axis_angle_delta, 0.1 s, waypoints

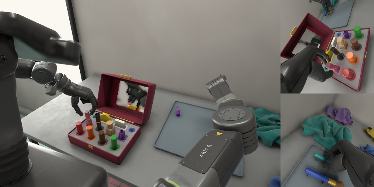R 717 -454 25, 21 -1 -98, -5 -100 0, 1, tips 15 35 124, 16 57 125, 7 45 63, -10 43 56, -22 41 51. L 445 148 115, -1 -1 -100, -64 77 0, 25, tips 15 -27 124, 24 -67 125, 6 -67 125, -10 -40 66, -22 -39 59. Base. Camera -7 -254 559, 80 29 -53, 34 -94 0

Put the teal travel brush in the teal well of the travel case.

right position: 0.0 -0.1 -0.1; rotation: -0.48 0.10 -0.87 0.8; gripper: 0.0; thumb: 0.2 1.5 -0.5; index: 0.3 -1.4 -0.5; middle: 0.0 0.0 0.0; ring: 0.0 0.0 0.0; little: 0.0 0.0 0.0
left position: 0.1 0.0 0.0; rotation: 0.00 -0.01 1.00 33.7; gripper: 2.5; thumb: 0.0 0.0 0.0; index: 0.0 0.0 0.0; middle: 0.0 0.0 0.0; ring: 0.0 -0.1 0.0; little: 0.0 0.0 0.0
base: 0.0 0.0 0.0
